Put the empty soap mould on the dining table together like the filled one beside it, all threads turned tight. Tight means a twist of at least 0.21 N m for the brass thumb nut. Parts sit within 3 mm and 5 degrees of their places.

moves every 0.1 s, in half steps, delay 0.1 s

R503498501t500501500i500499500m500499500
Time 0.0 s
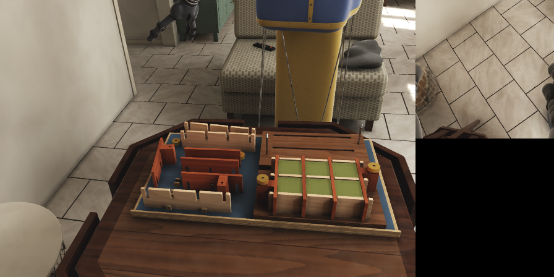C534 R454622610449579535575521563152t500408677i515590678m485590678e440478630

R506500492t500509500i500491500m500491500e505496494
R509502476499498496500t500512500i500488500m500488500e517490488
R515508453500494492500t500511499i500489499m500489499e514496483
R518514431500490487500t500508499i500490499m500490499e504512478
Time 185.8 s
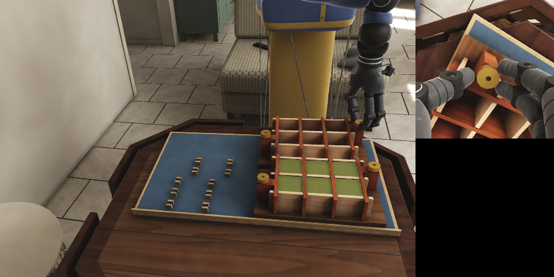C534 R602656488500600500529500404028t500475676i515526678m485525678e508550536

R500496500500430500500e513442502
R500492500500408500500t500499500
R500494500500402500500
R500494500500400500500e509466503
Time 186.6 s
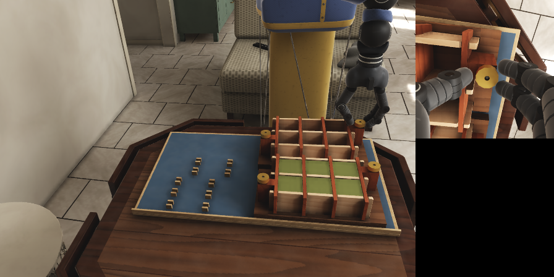C534 R601655488499600500600501499030t500473676i515526678m485526678e512534537

R504498499500398500500
R502498499500402500500
R502496499500408500500
R504496501501412502500
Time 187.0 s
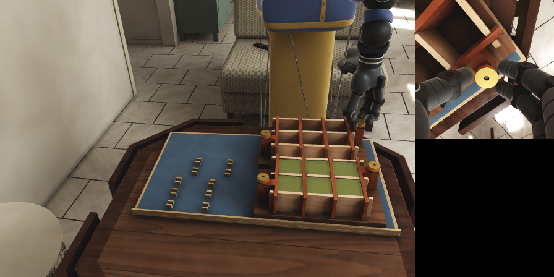C534 R601655487499600500575501567030t500473676i515526678m485526678e515526538

R504496501501410502500
R504498501500402500500
R504498501500398500500
R503496501500394500500
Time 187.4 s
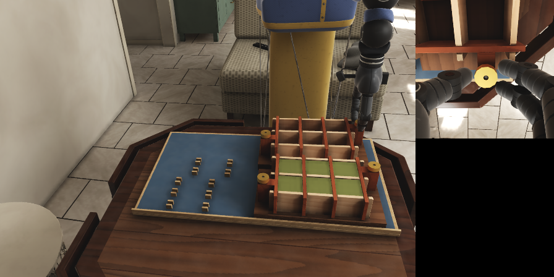C534 R602655487499600500514500599030t500473676i515526678m485526678e519520539

R503496503501394502500e534460508
R505496503501396502500
R505496503500396500500
R503498503500396500500e535462512
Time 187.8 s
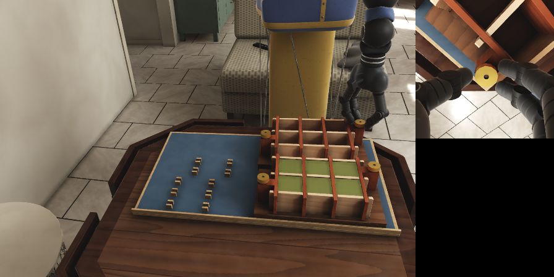C534 R602655487499600500440499580030t500473676i515526678m485526678e526511541

R501496504500396500500
R503496503500394500500
R503498503501396502500
R501498504501396502500
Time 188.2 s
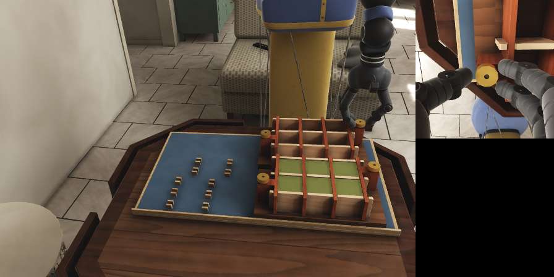C534 R603655488499600500403499524030t500473676i515526678m485526678e533502544

R502498506500396500500e547468515
R501498504500394500500
R501498502500394500500
R499498503501396502500
